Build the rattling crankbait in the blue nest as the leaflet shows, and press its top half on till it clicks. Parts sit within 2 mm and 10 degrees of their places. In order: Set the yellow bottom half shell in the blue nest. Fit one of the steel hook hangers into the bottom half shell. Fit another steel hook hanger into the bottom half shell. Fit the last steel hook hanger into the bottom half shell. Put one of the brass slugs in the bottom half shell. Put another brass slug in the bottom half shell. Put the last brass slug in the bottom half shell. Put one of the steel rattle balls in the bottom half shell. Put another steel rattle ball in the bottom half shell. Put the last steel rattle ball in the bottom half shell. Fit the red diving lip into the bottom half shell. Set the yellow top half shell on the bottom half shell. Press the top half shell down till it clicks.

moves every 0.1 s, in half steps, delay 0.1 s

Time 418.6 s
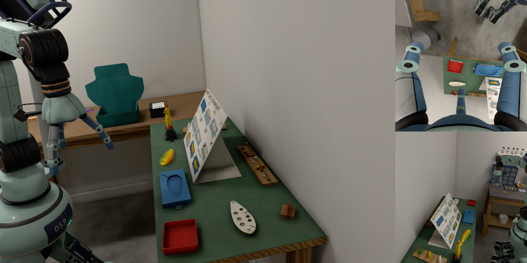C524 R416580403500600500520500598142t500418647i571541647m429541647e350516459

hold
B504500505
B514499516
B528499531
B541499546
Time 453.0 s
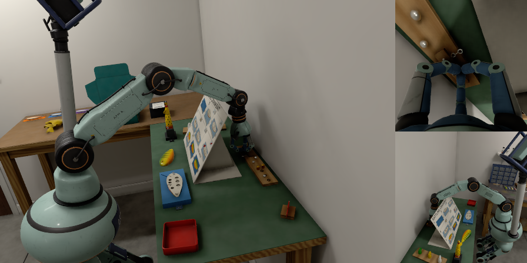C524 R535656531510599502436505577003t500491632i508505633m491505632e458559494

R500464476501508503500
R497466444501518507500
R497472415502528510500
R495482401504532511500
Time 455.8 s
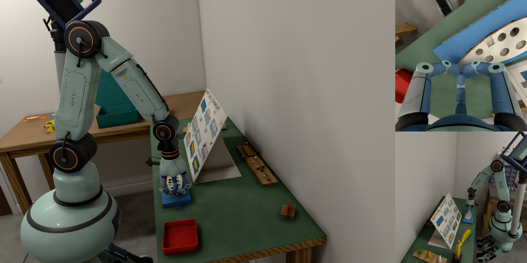C524 R465654456500600500575500566003t500491632i508505633m491505632e418519463

R500504500
R500506500i494497495m503499499
R500506500
R500506500
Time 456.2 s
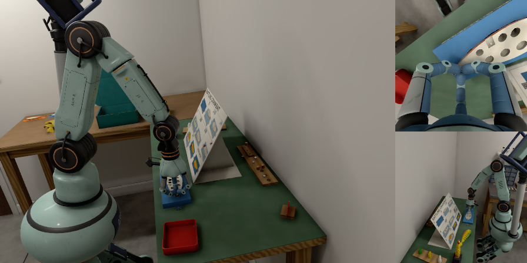C524 R466655456500600500575500566003t500491632i508505633m491505632e419520462

R500506500
R500504500
R500502500
R500502500
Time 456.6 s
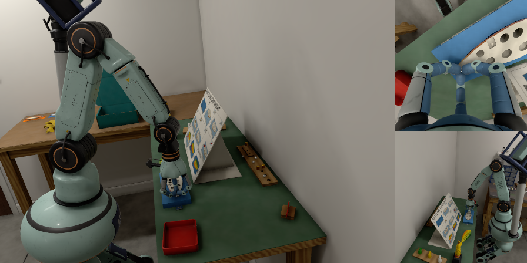C524 R466656456500600500575500566003t500491632i508505633m491505633e420520462

hold
hold
hold
hold
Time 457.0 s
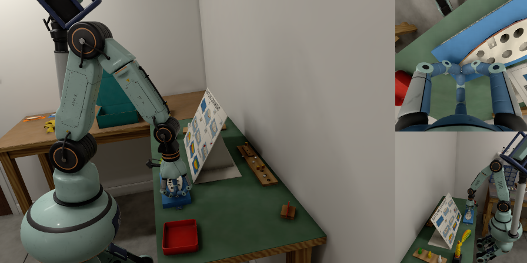C524 R466656456500600500575500566003t500491632i508505632m491504633e420520462

Rt500501500i497498498m502499499
Rt500500501i499500500m501500500
Rt500498500i502501500m498501500
Rt500496500i504502500m496502500
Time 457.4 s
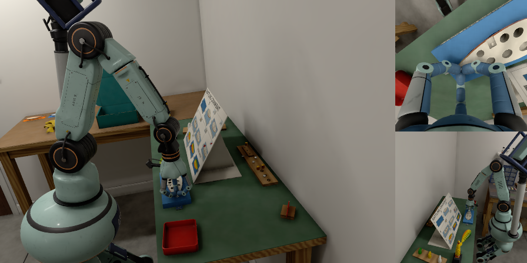C524 R466656456500600500575500566003t500491633i508505633m491504633e420520462

hold
Rt500497500
hold
hold
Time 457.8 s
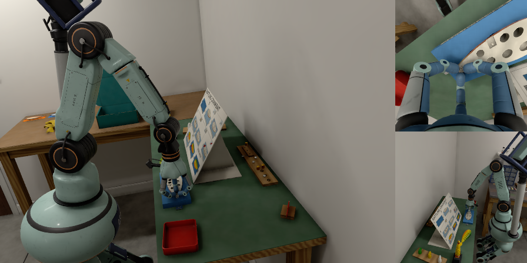C524 R466656456500600500575500566011t500487632i511507632m487506633e420520462

hold
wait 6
R500492500t500490500i509506500m491506500
R502482501500498500500t500482500i516509500m485509500
R512472503500494500500
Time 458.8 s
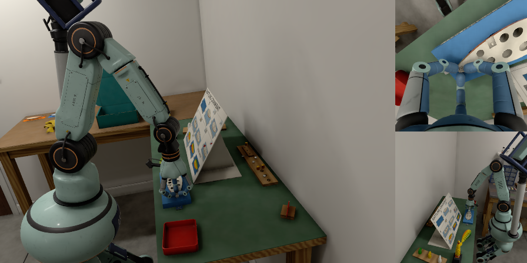C524 R466655456500600500575500566015t500484632i513508632m486507633e419520462

R528464506500486500500
R559470510500468500500t500497501
R588480514502452501500t500499500m499501500
R604490519502446501500
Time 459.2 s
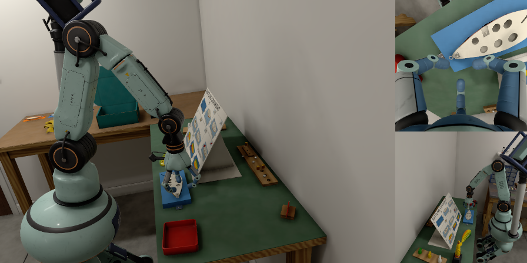C524 R472649458500600500565500576047t500468633i527516632m473515633e418519463

R605496520503444499500
R605500522503442499500
R605500524503444499500
R602500532504448500500
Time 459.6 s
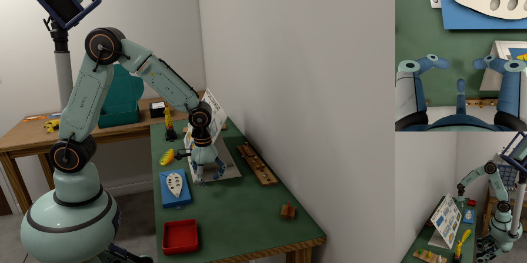C524 R495647462499600502528499596047t500468632i528516632m472515633e432526463

R599500539504450500500
R591498551503456497500
R583496564502462496500
R570496576502466496500
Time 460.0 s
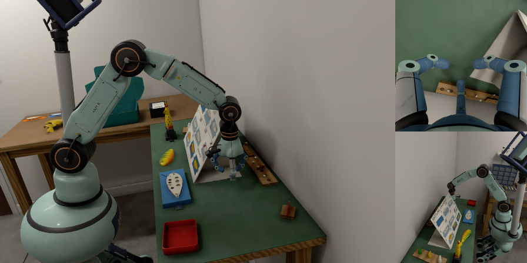C524 R517647472497600503490496599047t500468632i528516632m472516633e446537466

R563496588502466496500
R551496594500468496500
R543496599498470495500
R531498600499472493500
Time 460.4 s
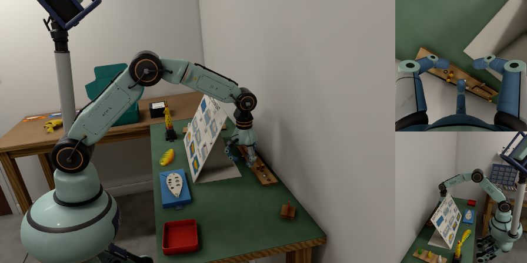C524 R531646490498600503464497593047t500468632i528516632m472516633e455547474

R523502603501472494500
R515506606501474494500
R509510605499476493500
R515516597499480493500
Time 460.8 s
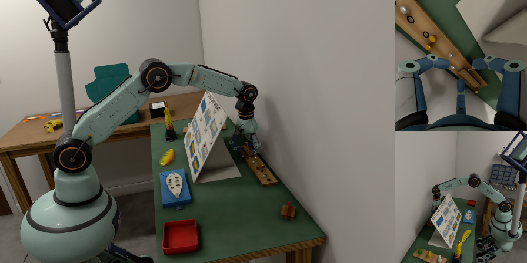C524 R537646513502600502445499584047t500468632i528516632m472515633e458555485

R521524583500486496500
R520528551499492497500
R514524522
R506514505
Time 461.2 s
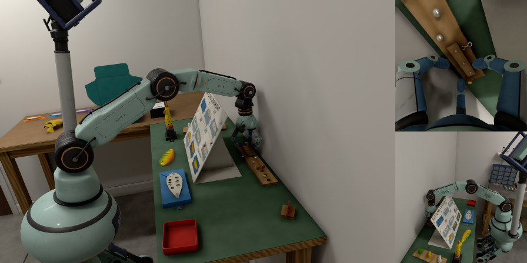C524 R540651531505600500436503577047t500468632i528516632m472516633e461566495

hold
hold
R503502499
hold
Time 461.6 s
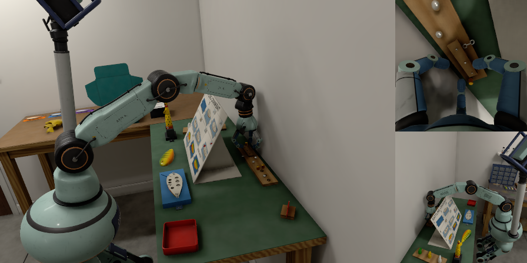C524 R541652532507600501435503576047t500468632i528516632m473516633e462567495

hold
R503512499
R503522499m499499499
R503532497
R503532497
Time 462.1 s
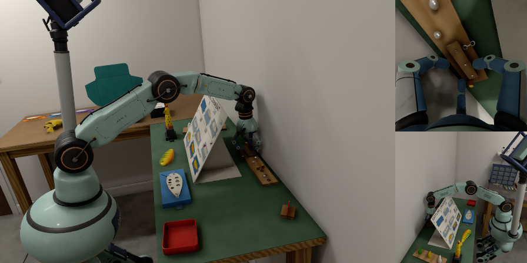C524 R541655532507600501435504576047t500468632i528516632m473516632e462568495

R503526497m498499500
R503520497
hold
R503510499499502506500
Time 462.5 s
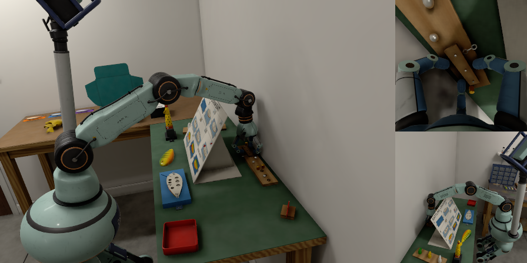C524 R541659532508600502435504576047t500468632i528516632m473516632e462569495

R503506499
Rm498498501
Rt500505500i495497500m504496501
Rt500511500i490494500m510493500
Ri490494500
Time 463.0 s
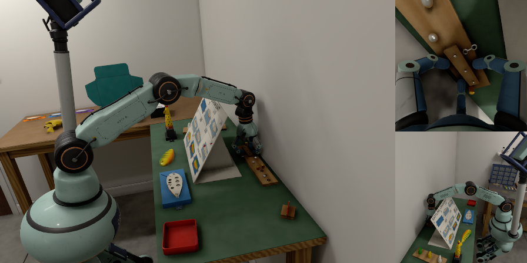C524 R541659532508600502435503576046t500469632i527515632m473516633e463569495

Rt500505500i496498500m505497500
Rt500503500i501501500m504498500
hold
Rt500503500
Rt500500499i498499499m502500499
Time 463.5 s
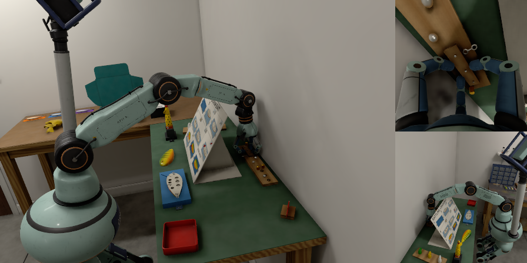C524 R541659532508600502435504576030t500478633i523513633m482510633e463569495

Rt500501498i494497498m505498497
Rt500503497i492495496m507497496
hold
Rt500504498i492495496
hold
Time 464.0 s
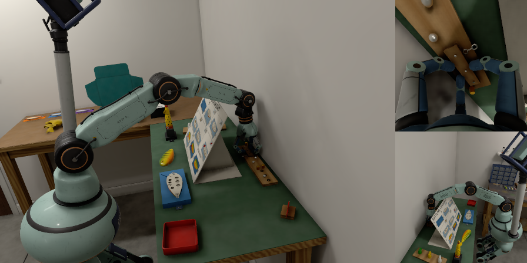C524 R541659532508600502435504576027t500478632i522512632m484507632e463569496

hold
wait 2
R499504497
R497504497
R495504496
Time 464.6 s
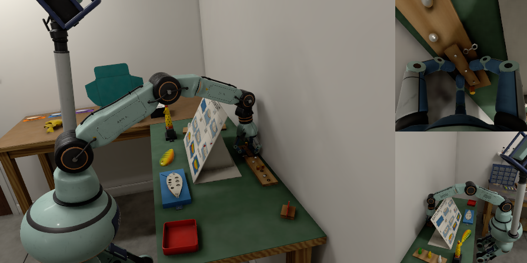C524 R541659532508600502435504576026t500479632i522512632m484507631e462569495

R494504495
R493504497
R491504496
R491504496
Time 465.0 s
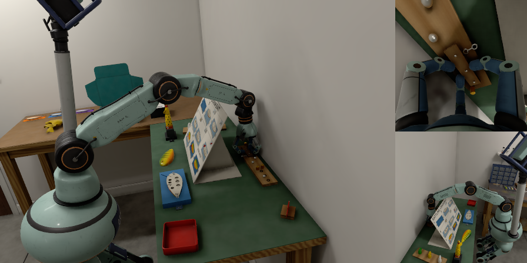C524 R540659532506600501435503576026t500479632i522512632m484507631e462569495

R491504496
R490504498
R488504497
R491504496
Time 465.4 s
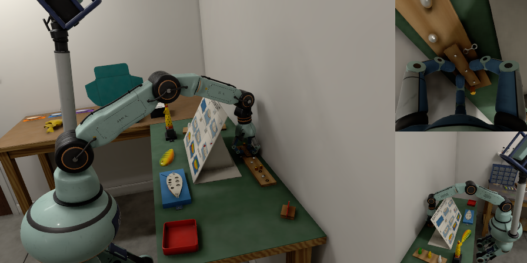C524 R539659531506600501435503576026t500479631i522512633m485507631e462568495

R493504497
R493504497
R493504497
R493504497
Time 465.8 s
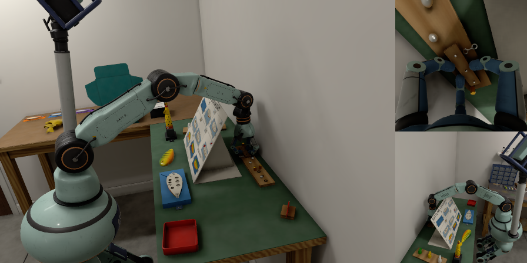C524 R538659531505600501435503576026t500479631i522512633m485507631e461566495

hold
hold
hold
hold
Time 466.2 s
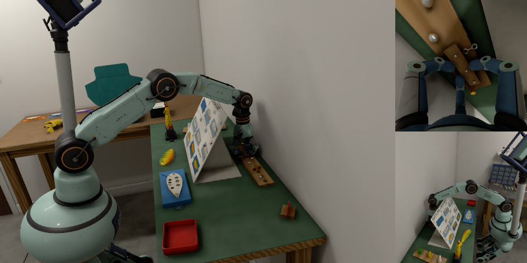C524 R537659531505600501435503576026t500479631i522512633m485507631e461566495

Rt500502499i493496497m503500499
Rt500498500i497499498m498504500
Rt500493501i502502499m492507501
Rt500491501i504503500m489509502
R498502499t500492502m490508502
Rt500495501i504503502
Rt500499500i504503501m498501500
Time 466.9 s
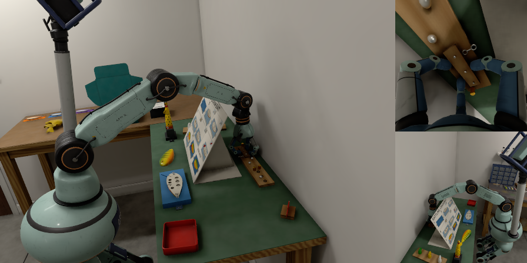C524 R537660531505600501435502576041t500471632i524514631m476514632e461566495

Rt500498501i502501501m501499500
R500500500t500501500i498499499m505497498
R500496500t500504499i494496498m507496497
R500488500m506496497
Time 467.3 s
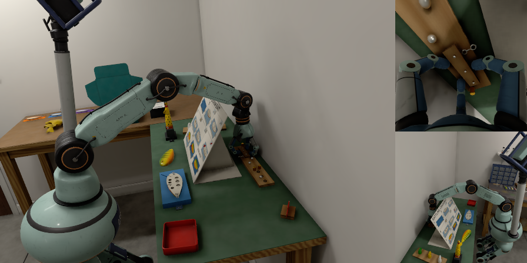C524 R537659531505600501436502576042t500469633i525514631m476514632e461566495

R500480500t500500499i503501502m497502502
R500474500t500498500m495503502
R500472500i505503502
R500478500
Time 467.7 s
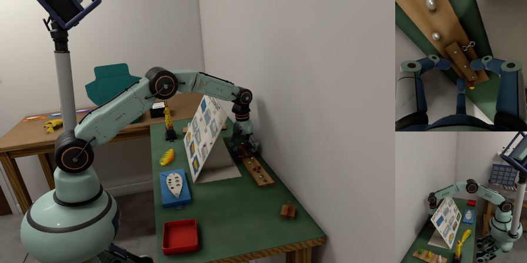C524 R537655531505600501436502576042t500470632i525514632m475514632e460564494

R500490500
hold
hold
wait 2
R492496490499496502500t500510500i490494500m510494500
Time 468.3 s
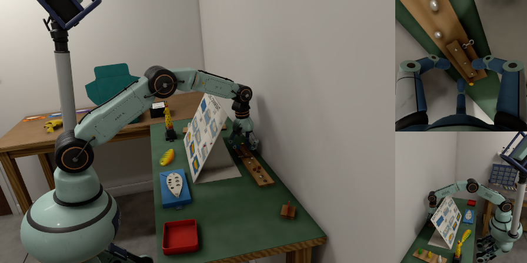C524 R537653531505600501436502576044t500470632i526515632m474515632e460563494

R479492479498492504500
R469492468499484506500t500512500i490494500m510494500
R464494464498478508500t500500499i499499499m501499499
R473502472497484505500t500502498i497498497m503498497
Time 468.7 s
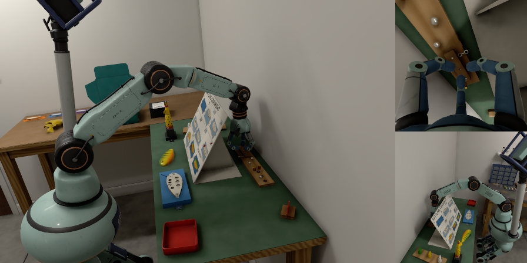C524 R532651525502600501429501570022t500481632i517509633m484509632e458558492

R484512486499492502500t500501500i498499500m502499500
R494510495i497499501
Rt500503502
R498500499t500501500i498499500m501499500
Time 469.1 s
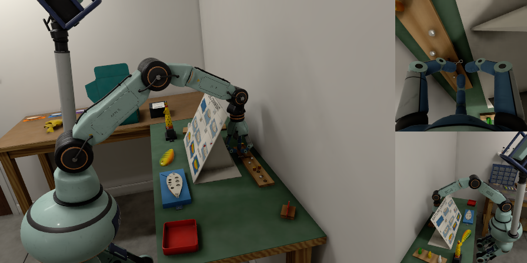C524 R529653522500600500425500566019t500482632i515508632m485508632e456555490

Rt500503498i495497497m505497497
Rt500501499i498499499m501499499
Rt500503499i497498498m503498498
Rt500500502i502501502m498501502
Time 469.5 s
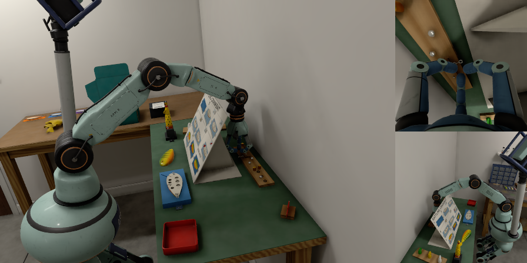C524 R528653522500600500425500566012t500485631i511506631m488507631e456555490

Rt500500501
R500502500t500499501i503502502
R503510499m499501501
R503520499500498500500
R500526500
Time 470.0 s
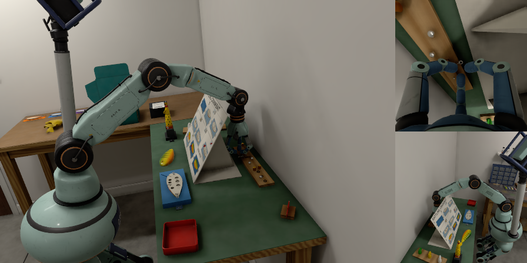C524 R529654522500600500425500566016t500484632i514508633m486508632e457555490

R500528500500498500500
R500522500
R500514500
hold
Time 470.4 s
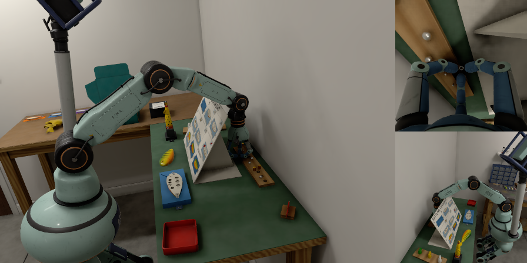C524 R529659522500600500424500565015t500485631i514508633m486508633e458558491

R500508500
Rt500498502
Rt500498503
Rt500497503
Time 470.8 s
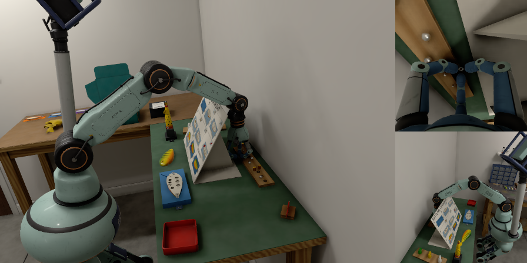C524 R529659522501600500424501565015t500485631i514508633m486508633e458557491

Rt500503502i495497500m504498500
hold
Rt500504501m504497500
Rt500504501i495497500m505497500
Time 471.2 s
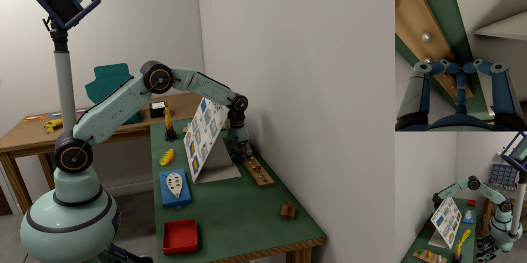C524 R529659522501600500424501565008t500488632i511506633m489506633e458557491

Rt500504500i495497500
Rt500505500i495497500m505498500
Rt500501499i498499498m502499499
Rt500503497i495497494m504498496
